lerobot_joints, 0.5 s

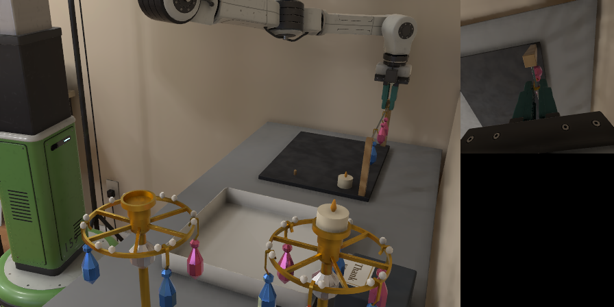R joints -59 78 77 34 -72 -87 125, 857 411 963, 0 0 -100, 99 -16 0, 12. Torso joints 485. Base. Camera 759 -1019 1367, -24 89 -39, 96 27 1
{"j1.pos": -58.9, "j2.pos": 77.7, "j3.pos": 76.7, "j4.pos": 34.0, "j5.pos": -72.3, "j6.pos": -87.1, "j7.pos": 125.0, "grip.pos": 12, "t1.pos": 485.4, "forward.pos": 0.0, "left.pos": 0.0, "turn_left.pos": 0.0}

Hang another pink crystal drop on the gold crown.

{"j1.pos": -59.3, "j2.pos": 78.5, "j3.pos": 76.3, "j4.pos": 34.8, "j5.pos": -72.3, "j6.pos": -88.2, "j7.pos": 124.6, "grip.pos": 9, "t1.pos": 485.4, "forward.pos": 0.0, "left.pos": 0.0, "turn_left.pos": 0.0}
